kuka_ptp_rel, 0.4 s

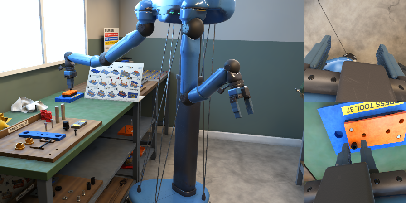R joints 61 48 49 0 -96 168, 381 -752 934, 0 -1 -100, 75 66 0, 23. L joints 95 -7 140 0 -110 0, 50 553 998, -4 40 -92, 100 9 0, 94. Torso joints 712. Base. Camera 1171 1347 1376, -58 -78 -24, -81 59 2

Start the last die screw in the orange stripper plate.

R: PTP_REL {A1 -4.08, A2 -11.65, A3 23.79, A4 0.91, A5 -10.40, A6 -3.65}
R: GRIP(26.9)
L: PTP_REL {A1 -0.04, A2 -0.03, A3 0.05, A4 -0.02, A5 0.00, A6 0.02}
